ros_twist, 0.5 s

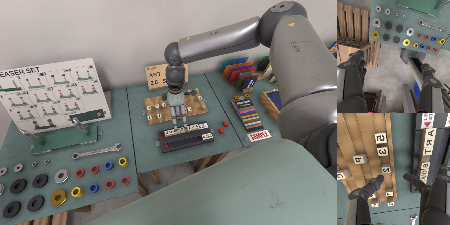R 497 -222 882, -8 1 -100, -98 16 8, 44, tips 0 -31 145, 23 99 133, 0 30 146, -23 101 131. L 348 444 1176, 0 0 -100, 0 -100 0, 126, tips 0 76 145, 23 -74 147, 0 -74 147, -23 -74 147. Base. Head -23 56. Camera 120 -27 1509, 51 -22 -83, -39 -92 0

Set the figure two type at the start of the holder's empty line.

right_twist: {linear: {x: 0.025, y: -0.022, z: -0.002}, angular: {x: 0.00, y: 0.00, z: 0.00}}
right_gripper: {position: 0.044}
right_thumb: {thumb_x: 0.000, thumb_y: 0.000, thumb_z: 0.000}
right_index: {index_x: 0.000, index_y: 0.002, index_z: -0.004}
right_middle: {middle_x: 0.000, middle_y: 0.000, middle_z: 0.000}
right_ring: {ring_x: 0.000, ring_y: 0.001, ring_z: -0.002}
left_twist: {linear: {x: 0.000, y: 0.000, z: 0.000}, angular: {x: 0.00, y: 0.00, z: 0.00}}
left_gripper: {position: 0.126}
left_thumb: {thumb_x: 0.000, thumb_y: 0.000, thumb_z: 0.000}
left_index: {index_x: 0.000, index_y: 0.000, index_z: 0.000}
left_middle: {middle_x: 0.000, middle_y: 0.000, middle_z: 0.000}
left_ring: {ring_x: 0.000, ring_y: 0.000, ring_z: 0.000}
cmd_vel: {linear: {x: 0.000, y: 0.000}, angular: {z: 0.000}}
head: {pan: 0.00, tilt: 0.00}
